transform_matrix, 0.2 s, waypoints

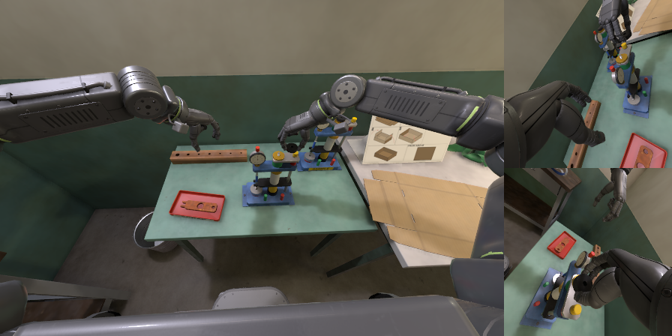R 508 -147 331, 0 0 -100, 27 96 0, 27, tips 14 17 104, 21 57 105, 6 57 105, -8 36 47, -18 35 42. L 508 107 363, 0 0 -100, -76 65 0, 56, tips 12 -5 104, 20 -74 105, 5 -74 106, -8 -33 55, -17 -33 50. Base. Head -3 50. Camera 131 -4 689, 64 -3 -77, -5 -100 0
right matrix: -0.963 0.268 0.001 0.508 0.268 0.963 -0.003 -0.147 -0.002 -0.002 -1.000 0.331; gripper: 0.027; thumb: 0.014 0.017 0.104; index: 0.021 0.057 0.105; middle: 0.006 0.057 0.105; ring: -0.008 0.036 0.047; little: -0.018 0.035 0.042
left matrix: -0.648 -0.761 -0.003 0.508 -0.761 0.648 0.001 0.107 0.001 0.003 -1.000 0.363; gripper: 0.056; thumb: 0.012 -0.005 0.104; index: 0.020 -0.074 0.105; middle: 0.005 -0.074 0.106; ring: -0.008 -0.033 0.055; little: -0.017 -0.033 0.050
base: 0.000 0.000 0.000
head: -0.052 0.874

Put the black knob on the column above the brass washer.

right matrix: -0.998 0.065 0.001 0.520 0.065 0.998 -0.002 -0.132 -0.001 -0.002 -1.000 0.331; gripper: 0.012; thumb: 0.015 0.037 0.099; index: 0.019 0.047 0.102; middle: 0.005 0.048 0.102; little: -0.018 0.035 0.043
left thumb: 0.013 -0.004 0.104; middle: 0.005 -0.075 0.105
head: -0.051 0.874
